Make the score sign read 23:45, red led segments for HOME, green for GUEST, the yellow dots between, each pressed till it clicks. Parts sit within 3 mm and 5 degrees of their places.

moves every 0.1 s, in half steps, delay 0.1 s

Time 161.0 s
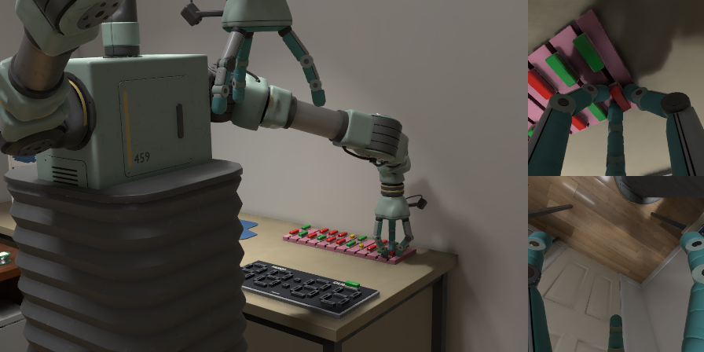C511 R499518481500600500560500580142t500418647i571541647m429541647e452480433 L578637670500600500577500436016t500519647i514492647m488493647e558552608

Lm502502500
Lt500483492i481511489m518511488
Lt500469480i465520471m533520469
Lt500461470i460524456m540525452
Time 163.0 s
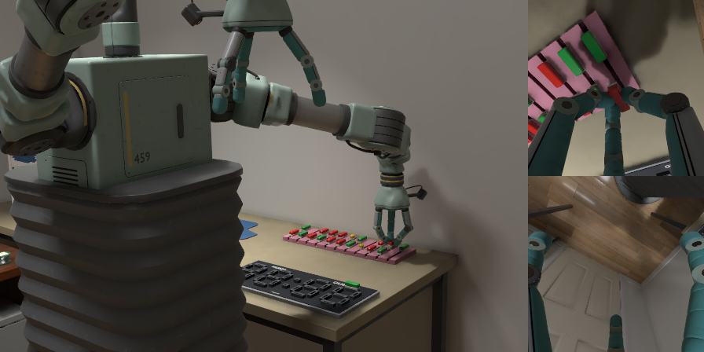C511 R500518481500600500560500580142t500418647i571541647m429541647e452480434 L577630670500600500576500435005t500514645i505493643m496493644e560548606

L393472454500566500500
L369482444500580500500e500530426
L358490438500588500500e492546429
L352496438500592500500e485558439
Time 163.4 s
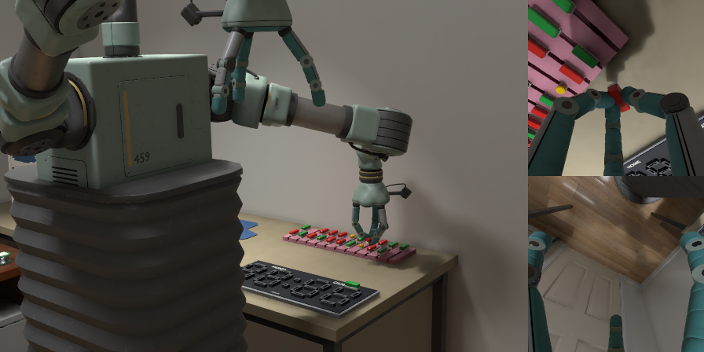C511 R499518480500600500560500580142t500418647i571541647m429541647e451480433 L561626663500600500548500412005t500514645i505493643m496493644e561548597

L351498437500594500500e479562448
L351498437499596501500e475566457
L351498437499596501500e471570467
L351498437499594501500e466574477
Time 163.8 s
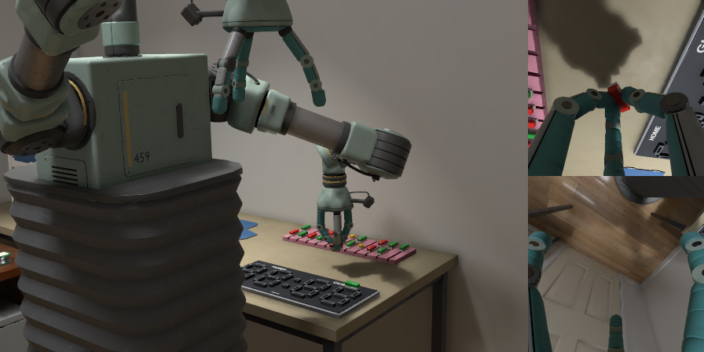C511 R499518481500600500560500580142t500418647i571541647m429541647e452480434 L537626652501600500497500400005t500514645i505493643m496493644e558558587

L355498438500590500500e462576484
L373502448500580500500
L398508460500564500500
L435512474499542501500
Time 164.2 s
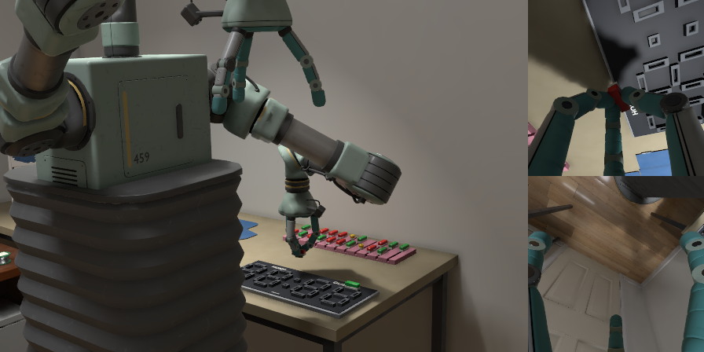C511 R499518480500600500560500580142t500418647i571541647m429541647e452480434 L514627643501600500450501413005t500514645i505493643m496493644e553570585

L465514484499522501500
hold
hold
hold
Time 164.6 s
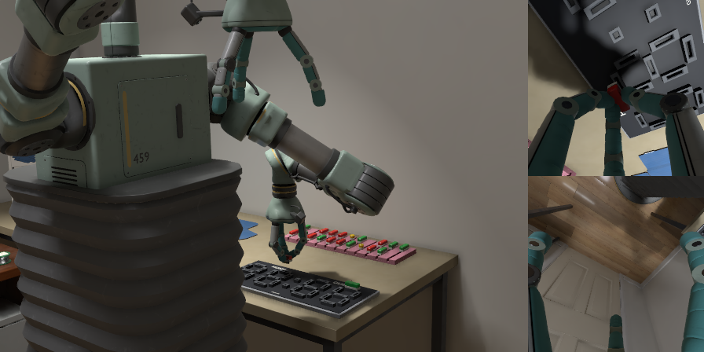C511 R499518481500600500560500580142t500418647i571541647m429541647e452480434 L508629640500600500439500421005t500514645i505493643m496493644e549575585

hold
L497506500500502500500
L497516500500504500500
L497522500
L497522500
